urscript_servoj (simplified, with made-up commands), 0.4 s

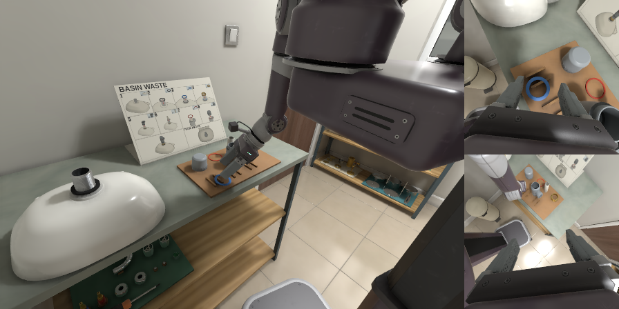R joints 8 -5 13 144 59 26 45, 318 -140 418, 26 35 -90, 94 -31 15, 94. L joints -23 52 78 47 -82 39 -5, 362 211 63, 21 59 -78, 94 -33 1, 70. Torso joints 911. Camera -181 443 458, 78 -37 -50, -39 -92 6
right: servoj([0.1409, -0.0792, 0.2335, 2.5094, 1.0295, 0.4613, 0.7769])
right: rq_move(0)
left: servoj([-0.4068, 0.9025, 1.3560, 0.8216, -1.4351, 0.6873, -0.0848])
left: rq_move(64)
set_torso([0.911])

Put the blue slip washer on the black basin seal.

left: servoj([-0.3812, 0.8860, 1.4464, 0.7804, -1.6326, 0.6703, -0.0386])
